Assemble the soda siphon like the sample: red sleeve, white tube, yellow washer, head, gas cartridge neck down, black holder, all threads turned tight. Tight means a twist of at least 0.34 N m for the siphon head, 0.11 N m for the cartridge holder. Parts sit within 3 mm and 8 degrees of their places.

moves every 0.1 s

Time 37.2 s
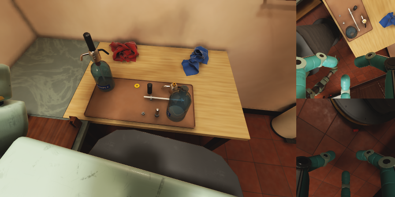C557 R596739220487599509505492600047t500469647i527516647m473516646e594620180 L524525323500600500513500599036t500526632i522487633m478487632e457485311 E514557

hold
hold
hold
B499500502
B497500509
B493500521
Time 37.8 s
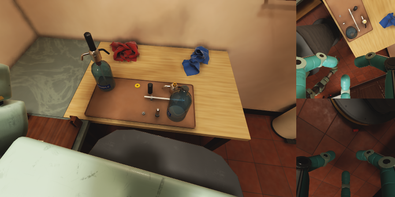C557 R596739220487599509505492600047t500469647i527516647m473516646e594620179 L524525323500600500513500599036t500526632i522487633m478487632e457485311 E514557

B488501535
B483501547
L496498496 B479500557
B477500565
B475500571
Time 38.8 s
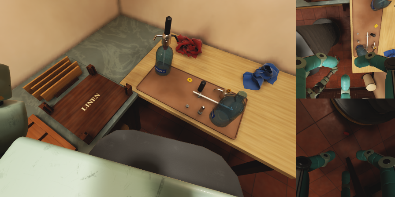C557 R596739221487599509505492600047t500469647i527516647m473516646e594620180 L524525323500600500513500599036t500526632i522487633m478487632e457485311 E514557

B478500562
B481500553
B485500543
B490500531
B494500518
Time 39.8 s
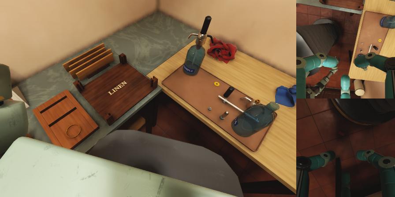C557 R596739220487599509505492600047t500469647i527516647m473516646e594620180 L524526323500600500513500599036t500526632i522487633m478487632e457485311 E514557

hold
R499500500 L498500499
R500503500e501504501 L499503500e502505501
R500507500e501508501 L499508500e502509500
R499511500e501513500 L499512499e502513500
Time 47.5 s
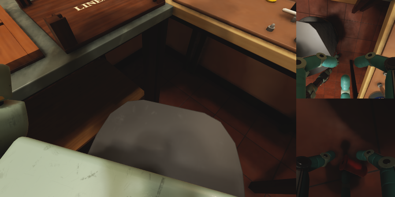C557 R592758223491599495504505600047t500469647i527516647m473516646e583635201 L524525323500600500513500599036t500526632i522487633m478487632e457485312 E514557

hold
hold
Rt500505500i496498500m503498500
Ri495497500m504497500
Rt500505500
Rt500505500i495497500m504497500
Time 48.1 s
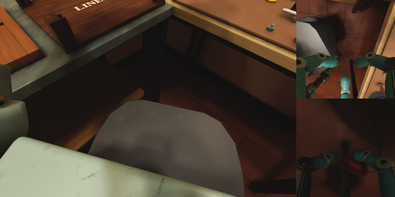C557 R592759223491600495504505600037t500474647i523513647m476514646e583636202 L524525323500600500513500599036t500526632i522487633m478487632e457485312 E514557

Rt500505500i495497500m504498500
Rt500505500i495497500m504498500
Rt500505500i495497500m504498500
Rt500505500i495497500m504498500
Rt500505500i499500500m500501500
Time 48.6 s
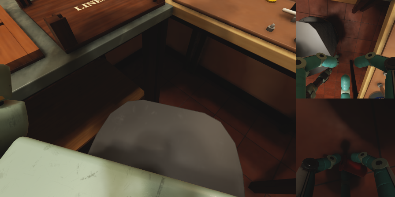C557 R592759223491600495504505600025t500482647i518509648m480511647e583636202 L524525323500600500513500599036t500526632i522487633m478487632e457485312 E514557

Rt500505500m500501500
Rt500505500i500501499
Rt500505500
Rt500505500
Rt500501499i498499499m502499499
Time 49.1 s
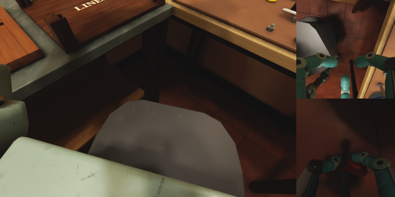C557 R592759223491600495504505600022t500488647i519511647m480512647e583635202 L524525323500600500513500599036t500526632i522487633m478487632e457485312 E514557

Rt500506497i490494496m510494496
Rt500511493i482490491m517490491
Rt500515491i479488487m521488488
Ri479490488m520490489
Rt500512493
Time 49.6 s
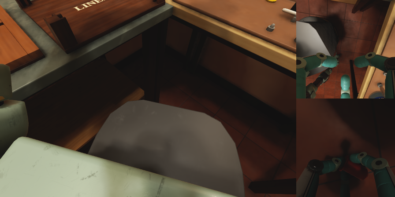C557 R592759223491600495504505600015t500492644i516508646m482509645e583636202 L524525323500600500513500599036t500526632i522487633m478487632e457485312 E514557

Rt500511494m520492490
hold
hold
R500496500 L498496499
R500490500e502491501 L498490499e501492500
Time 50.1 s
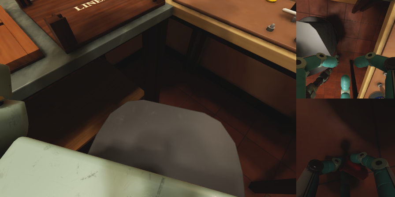C557 R592758223491600495504505600015t500492644i516509646m482509645e583635202 L524525323500600500513500599036t500526632i522487633m478487632e457485311 E514557

R500482500e502483501 L499482499e501483500
R500476500e501476502 L499476499e501477501
R500476500m521493489e499477503 L499477499e501477502
R500482500e499483502 L499483500e500484502
R500490500
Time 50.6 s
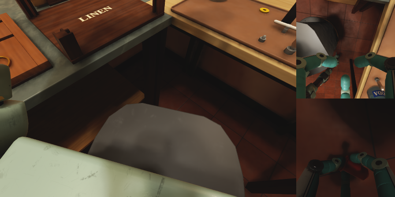C557 R592758223491600495504505600015t500492644i516508646m482510645e583635202 L524525323500600500513500599036t500526632i522487633m478487632e457485311 E514557

hold
hold
Rt500510495i478491488
hold
hold
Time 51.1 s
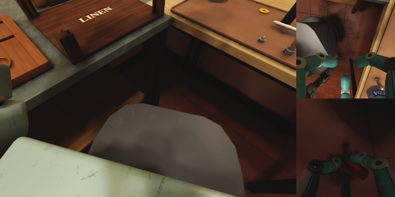C557 R592758223491600495504505600015t500492645i516508646m483510645e583635202 L524525323500600500513500599036t500526632i522487633m478487632e457485312 E514557

R500498500 L498498499
R500495500e500497501 L498496499e500497500
R500492500e500493501 L498492499e500493500
R500488500e500489501 L499488499e501489501
R500484500e499485501 L499484499e501486501
R500479500e499481501 L499480499e501482501
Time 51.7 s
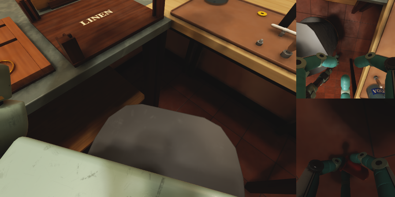C557 R592758223491600495504505600015t500492645i516508646m483510645e583635202 L524525323500600500513500599036t500526632i522487633m478487632e457485311 E514557

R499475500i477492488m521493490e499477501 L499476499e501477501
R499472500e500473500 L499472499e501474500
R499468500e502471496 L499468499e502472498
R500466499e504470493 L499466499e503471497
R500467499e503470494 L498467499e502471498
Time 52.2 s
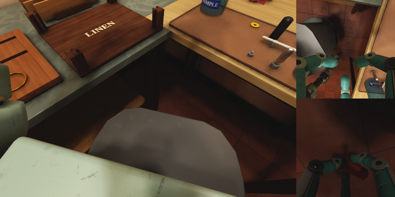C557 R592758223491600495504505600015t500492644i516509646m482510646e584634200 L524525323500600500513500599036t500526632i522487633m478487632e458484311 E514557

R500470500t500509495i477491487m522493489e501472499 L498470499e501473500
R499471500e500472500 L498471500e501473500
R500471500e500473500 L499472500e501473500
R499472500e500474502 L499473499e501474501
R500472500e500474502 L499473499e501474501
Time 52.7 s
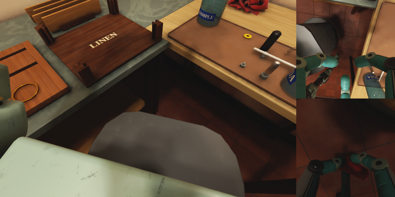C557 R592757223491600495504505600015t500492644i516509646m482511646e584634199 L524524323500600500513500599036t500526632i522487633m478487632e458484310 E514557

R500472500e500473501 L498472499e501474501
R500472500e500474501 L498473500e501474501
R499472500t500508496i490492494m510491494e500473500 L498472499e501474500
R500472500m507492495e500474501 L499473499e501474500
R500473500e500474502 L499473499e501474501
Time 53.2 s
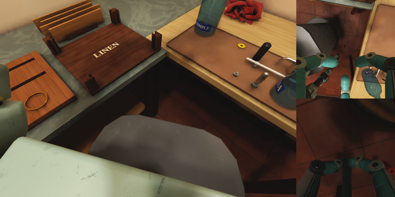C557 R592757223491600495504505600000t500496643i506506642m494507641e584633199 L524524323500600500513500599036t500526632i522487633m478487632e458483310 E514557

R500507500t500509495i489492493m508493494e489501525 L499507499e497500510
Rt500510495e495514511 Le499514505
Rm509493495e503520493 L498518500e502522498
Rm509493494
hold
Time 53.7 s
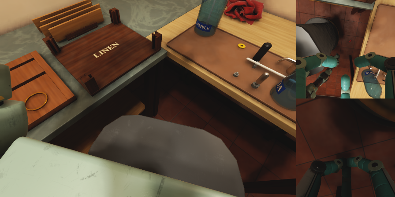C557 R592758223491599495505505600000t500496643i506506643m494506642e584635200 L524525323500600500513500599036t500526632i522487633m478487632e458486310 E514557

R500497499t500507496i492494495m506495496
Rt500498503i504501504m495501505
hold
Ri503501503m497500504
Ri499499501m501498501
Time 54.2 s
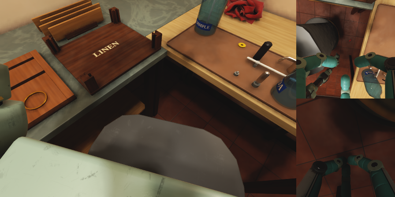C557 R592757223491600495504505600005t500494646i510507646m489507647e584634199 L524524323500600500513500599036t500526632i522487633m478487632e458485310 E514557

Ri497498500m504498500
Rt500501500m504497500
Ri496497500m504497500
R501498502500497500500t500493500i503501500m497501500
R505495510502488500500t500484500i510505500m490506499
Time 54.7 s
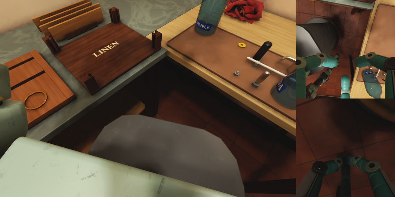C557 R592757223491600495504505600001t500494647i508505647m492505648e584634199 L524524323500600500513500599036t500526632i522487633m478487632e458485310 E514557

R512492520503475500500t500480500i518510499m483510499
R519490527505460500500t500481500i517509500m484509500
R525490530506448501500i511506500
R527490529507440501500
R526490529507437500500
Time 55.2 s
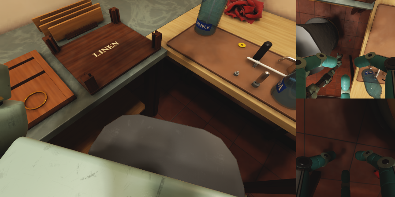C557 R600754234493600498449498586044t500469647i526515647m474515647e593632206 L524524323500600500513500599036t500526632i522487633m478487632e458485310 E514557

R521489529507435499500
R516489529506435498500
R507488530506435498500
R498488530506435498500
R488488528505435498500
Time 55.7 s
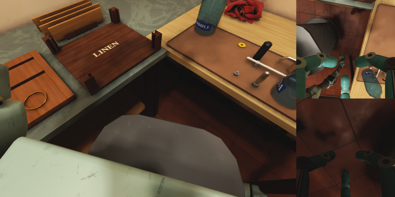C557 R606750245495600501402495518045t500469647i526515647m474515647e601628214 L524524323500600500513500599036t500526632i522487633m478487632e457485310 E514557

R479488525505435497500
R473489522505435496500
R468489520505436496500e509494516
R464490519504437495500e506495519
R464490518503442495500
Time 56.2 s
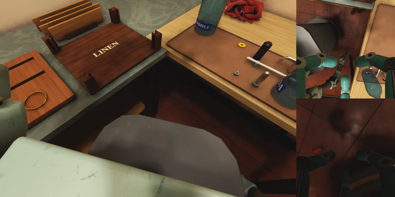C557 R595746256498600505435502424045t500469647i527515647m474515647e605625220 L524524323500600500513500599036t500526632i522487633m478487632e457484310 E514557

R468490518503452496500
R475491517502464497500
R485493512501479498500
hold
hold
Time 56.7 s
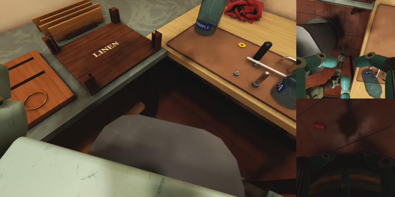C557 R586743262500600507480507402045t500469647i527515647m474515647e606625226 L524524323500600500513500599036t500526632i522487633m478487632e457485310 E514557

hold
hold
R500500500 L498501499
R500505500500500500500e500506502 L498505499e501507500
R500512500e501513502 L498512499e501514500
R499519500e501521501 L499520499e502522500
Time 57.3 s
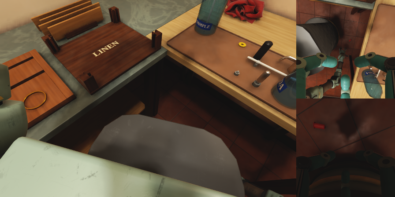C557 R586743263499600507480506402045t500469647i527515647m474515647e606625227 L524524323500600500513500599036t500526632i522487633m478487632e457485310 E514557

R500525500e499526501 L499526499e501527501
R500531500e495530502 L499532499e500531504
R500531499e496530502 L498531499e500530504
R499528500e497529501 L498528499e501529502
R500526500e500527501 L499525499e501528501
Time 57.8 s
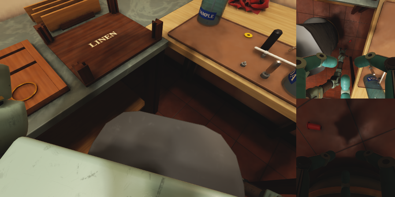C557 R586745262499600507480506402045t500469647i527515647m474515647e605627227 L524526323500600500513500599036t500526632i522487633m478487632e457486311 E514557

R500525500e500527501 L499525499e502528500
R500526500e500527501 L499526499e502528501
R500524500e501526500 L499525499e502527500
R500524500e501526500 L499525499e501527500
R500524500e501526500 L498524499e501527500
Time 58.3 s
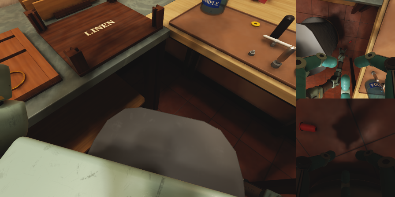C557 R586745263499600507480506402045t500469647i527515647m474515647e605626227 L524525323500600500513500599036t500526632i522487633m478487632e457485311 E514557

R500526499e500527500 L498526499e501528500
R500526499e500527500 L498526499e501528500
R500526499e500527501 L499526499e501528500
R499525500e500527501 L499525499e502527500
R500523501e501526500 L499523499e502527500
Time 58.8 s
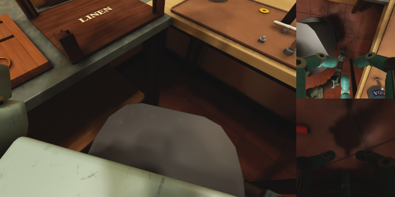C557 R586745262499600507480506402045t500469647i527515647m474515647e605626227 L524525323500600500513500599036t500526632i522487633m478487632e457485311 E514557

R500519501e504523499 L499520499e503525498
R500513500e505517499 L499514499e503519497
hold
hold
hold
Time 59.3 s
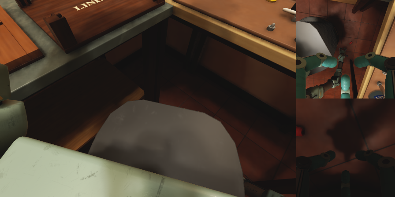C557 R586743263500600507480506402045t500469647i527515647m474515647e606624227 L524523323500600500513500599036t500526632i522487633m478487632e458484310 E514557

hold
hold
hold
B500500502
B503497511
B508492526
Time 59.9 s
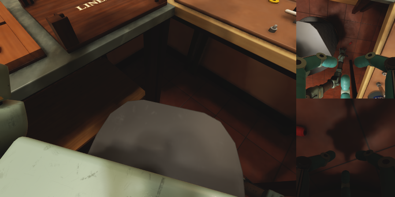C557 R586743263500600507480507402045t500469647i527515647m474515647e606625226 L524523323500600500513500599036t500526632i522487633m478487632e459484311 E514557

B513486543
B517482556
L500499500 B519480565
B520480568
B519480565
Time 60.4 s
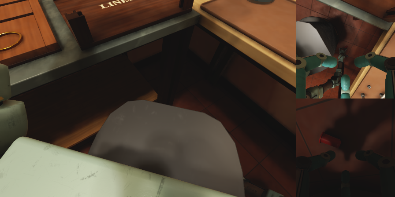C557 R586743263499600507480506402045t500469647i527515647m474515647e605625224 L524524323500600500513500599036t500526632i522487633m478487632e458484311 E514557

B517483557
B513486545
B508491529
hold
hold
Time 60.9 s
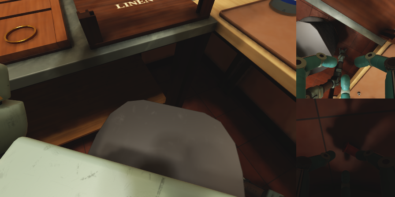C557 R586743262499600506480506402045t500469647i527515647m474515647e606624227 L524524323500600500513500599036t500526632i522487633m478487632e457484310 E514557

hold
hold
hold
hold
hold
R500500500
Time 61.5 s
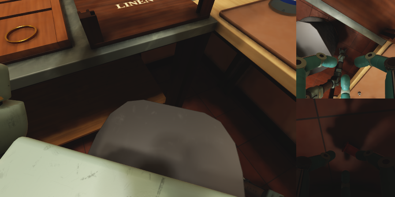C557 R586743263499600507480506402045t500469647i527515647m474515647e606625227 L524524323500600500513500599036t500526632i522487633m478487632e458484310 E514557

R501505498
R503512496500501500500
R503519495501502500500
R503522496
R502524497
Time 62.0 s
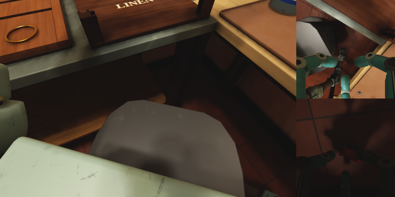C557 R587749262499600507479507403045t500469647i527515647m474515647e602628227 L524524323500600500513500599036t500526632i522487633m478487632e458484310 E514557

R501524499500501499500
R500522500
R500518501
R500511501
R500505501
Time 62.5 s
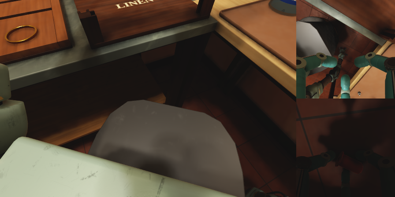C557 R587757261500600507478507403045t500469647i527515647m474515647e592633232 L524524323500600500513500599036t500526632i522487633m478487632e458484310 E514557

hold
hold
hold
Rt500505500i496498500m505497500
Rt500512500i490494500m510494500
Rt500504498i495497498m505497498
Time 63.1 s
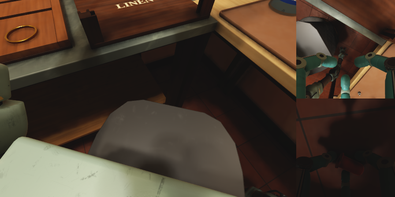C557 R587758261500600507478507403041t500471647i525514647m476514647e591634233 L524524323500600500513500599036t500526632i522487633m478487632e458484310 E514557

Rt500503500i497499500m503498500
Rt500502499i498499499m502499499
Rt500507499i493496498m508496498
Rt500511497i488493495m513493495
Rt500510496i486492494m514492493
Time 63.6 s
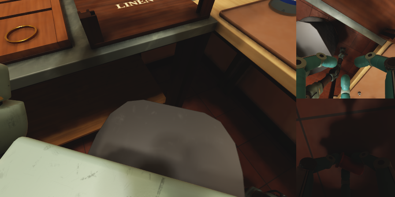C557 R587758261500600507478507403025t500480646i519510646m482510646e591634233 L524524323500600500513500599036t500526632i522487633m478487632e458484310 E514557

hold
hold
R500493500i487494494m513494494
R500488500
R500484500
